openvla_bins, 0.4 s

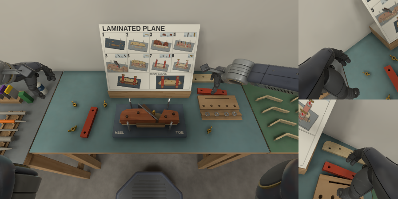R 306 -70 695, 0 54 84, 29 -81 52, 70, tips 15 4 124, 24 89 126, 6 89 125, -10 40 66, -22 39 60. L -376 -48 534, 0 54 84, 0 84 -54, 67, tips 15 -6 125, 24 -88 125, 7 -88 126, -10 -41 66, -22 -39 60. Base. Head 0 57. Camera 666, 0 -54 -84

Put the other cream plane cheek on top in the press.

170 99 179 129 110 100 185 128 128 128 128 128 128 128 128 128 128 128 128 128 128 128 128 128 128 128 128 128 178 128 128 128 128 128 128 128 128 128 128 128 128 128 128 128 128 128 128 128 128
